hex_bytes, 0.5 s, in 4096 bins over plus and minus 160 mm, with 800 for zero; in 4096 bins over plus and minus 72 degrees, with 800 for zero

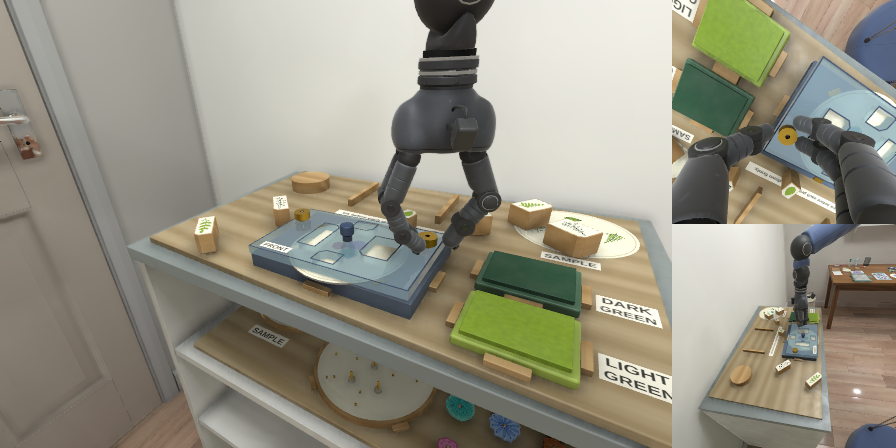R 115 203 388, 0 100 1, -100 0 8, 25, tips 0 -25 176, 15 21 176, -15 26 177. Camera 276, -2 43 90, 100 5 0

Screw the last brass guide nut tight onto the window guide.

7DC8067E1800800800C1280080080080082E81580082980A
